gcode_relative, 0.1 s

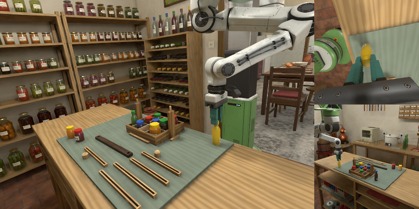R 503 152 125, 0 0 -100, 100 -1 0, 21. Base. Camera 1138 503 430, -63 -72 -29, -73 68 -9

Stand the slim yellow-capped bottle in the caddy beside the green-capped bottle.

G91 G1 X0.1 Y0.1 Z1.8 A0.0 B0.0 C0.0 S0.0
